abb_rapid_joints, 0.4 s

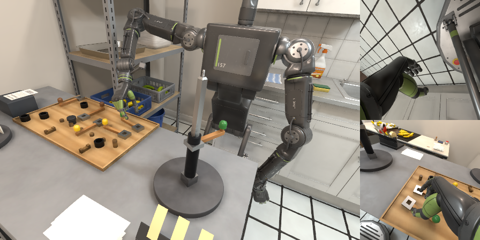R joints 1 102 -35 121 95 -9 23, 375 -331 930, 0 43 -90, 100 6 3, 35, tips 15 12 124, 15 81 125, 6 43 75, -10 40 66, -21 39 59. L joints 22 21 -119 43 68 -42 68, 44 282 462, -87 5 -50, -47 -40 79, 50, tips 15 -14 125, 21 -79 126, 4 -80 125, -12 -80 122, -28 -82 109. Torso joints 458. Base. Camera 904 158 1327, -77 -37 -51, -47 88 7
T_ROB_R: MoveAbsJ [0.5,101.9,-35.1,120.8,95.3,-9.5,22.7], vmax, fine, tool0;
T_ROB_R: g_MoveTo 35.0;
T_ROB_R: Set_thumb [15.0,12.3,124.0];
T_ROB_R: Set_index [15.1,81.2,125.1];
T_ROB_R: Set_middle [6.4,43.4,74.5];
T_ROB_R: Set_ring [-9.8,40.2,65.6];
T_ROB_R: Set_little [-21.5,39.3,59.4];
T_ROB_L: MoveAbsJ [21.6,20.9,-118.6,42.8,68.1,-42.4,67.6], vmax, fine, tool0;
T_ROB_L: g_MoveTo 49.9;
T_ROB_L: Set_thumb [15.0,-14.5,124.6];
T_ROB_L: Set_index [21.0,-79.2,125.6];
T_ROB_L: Set_middle [4.0,-79.6,125.3];
T_ROB_L: Set_ring [-12.4,-79.6,121.7];
T_ROB_L: Set_little [-27.6,-82.1,109.5];
Set_torso [457.8];
Set_base [0.0,0.0,0.0];

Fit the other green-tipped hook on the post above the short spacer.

T_ROB_R: MoveAbsJ [-0.8,101.7,-34.9,120.6,91.5,-8.3,26.4], vmax, fine, tool0;
T_ROB_R: g_MoveTo 35.3;
T_ROB_R: Set_thumb [15.0,12.0,124.0];
T_ROB_R: Set_index [15.1,80.8,125.1];
T_ROB_R: Set_middle [6.5,43.4,74.6];
T_ROB_R: Set_ring [-9.8,40.2,65.8];
T_ROB_R: Set_little [-21.3,39.3,59.4];
T_ROB_L: g_MoveTo 49.7;
T_ROB_L: Set_thumb [15.5,-13.9,124.2];
T_ROB_L: Set_index [21.0,-79.3,125.6];
T_ROB_L: Set_middle [4.1,-78.9,125.4];
T_ROB_L: Set_ring [-12.4,-79.5,121.7];
T_ROB_L: Set_little [-27.5,-82.0,109.5];
